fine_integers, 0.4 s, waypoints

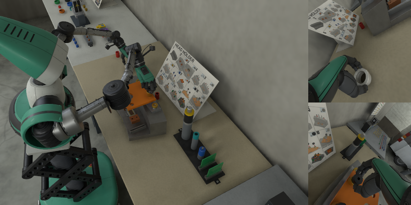R 513 50 227, 1 1 -100, 34 -94 0, 27, tips 15 25 124, 24 67 125, 6 67 125, -10 42 56, -22 41 51. L 484 501 36, 0 0 -100, -65 76 0, 50, tips 16 -15 124, 24 -79 126, 5 -80 125, -10 -43 56, -22 -42 51. Base. Camera 277 -881 1168, 18 65 -74, 96 -28 -1
51303,5040,22679,-30899,-5331,-99,2730,1496,2519,12403,2406,6749,12518,580,6749,12473,-1020,4209,5591,-2181,4149,5064,48442,50124,3604,-10811,29451,-11,4965,1586,-1511,12432,2426,-7935,12550,526,-8017,12504,-983,-4348,5556,-2206,-4167,5092,0,0,0

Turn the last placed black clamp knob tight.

51306,5024,22751,-28496,-13150,-60,3315,1511,2128,12416,2442,7007,12529,577,7101,12495,-1036,4179,5713,-2138,4149,5055,48430,50101,3614,-10811,29450,-12,3485,1880,-5005,11435,2224,-6022,12230,525,-6217,12006,-993,-4373,5540,-2171,-4168,5091,5,0,-1
